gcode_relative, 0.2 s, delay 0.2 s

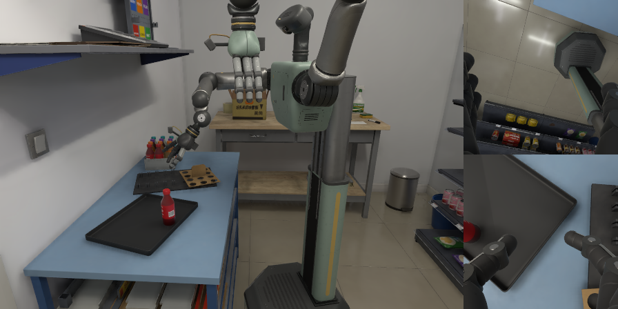R 610 -20 192, 63 12 -77, 21 -98 1, 50, tips 0 -35 145, 23 102 129, 0 33 146, -23 103 129. L 385 458 541, 0 0 -100, 0 -100 0, 126, tips 0 76 145, 23 -74 147, 0 -74 147, -23 -74 147. Base. Camera 539 1220 636, -15 -93 -32, -99 16 -1

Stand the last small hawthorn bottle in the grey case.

T1 G91 G1 X2.8 Y53.6 Z-0.2 A-0.2 B0.2 C6.4 S50.0
